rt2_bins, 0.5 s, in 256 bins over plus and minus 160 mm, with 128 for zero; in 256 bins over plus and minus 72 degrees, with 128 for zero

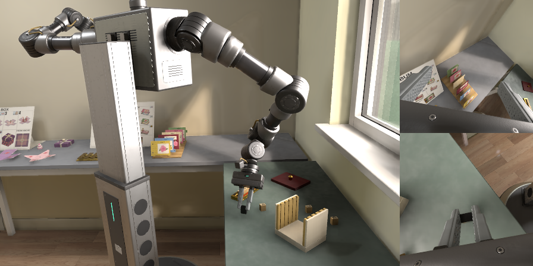R 111 -412 801, -59 -19 -79, -30 95 0, 20. L 298 534 1374, 74 -29 -60, -24 -96 16, 110. Base. Camera -685 -957 1370, 70 65 -28, 67 -74 -5

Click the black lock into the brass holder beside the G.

0 178 166 153 128 128 108 255 128 128 128 128 128 128 0 128 128 128
